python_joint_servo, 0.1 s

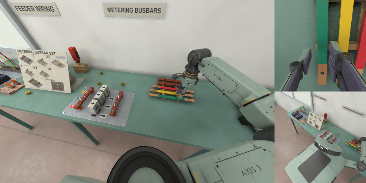R joints 72 101 -80 101 -77 98 -59, 689 -172 71, 0 0 -100, 100 0 0, 32. Torso joints 618. Base. Head 12 45. Camera 236 17 500, 69 15 -71, 21 -98 0
arm.servo_j([1.261, 1.763, -1.391, 1.765, -1.341, 1.706, -1.031])
arm.gripper.move(0.032)
torso.move(0.618)
base.move(0.000, 0.000, 0.000)
head.move(0.209, 0.784)

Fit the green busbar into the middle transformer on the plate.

arm.servo_j([1.264, 1.752, -1.405, 1.777, -1.357, 1.692, -1.030])
